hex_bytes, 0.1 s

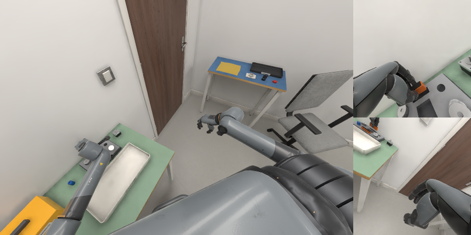R 171 607 401, 1 100 1, -74 0 68, 37, tips 17 20 123, 26 74 125, 6 74 125, -13 40 66. L -507 668 301, -19 98 10, 87 22 -45, 11, tips 16 -33 123, 25 -60 125, 6 -61 124, -14 -42 56. Base. Camera 740, 0 78 63, 100 0 0

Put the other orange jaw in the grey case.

8008008008008008009CC8008008008008008008008008008008008007F97E582B800800800FFF800800800800800800800800800800800800800800800
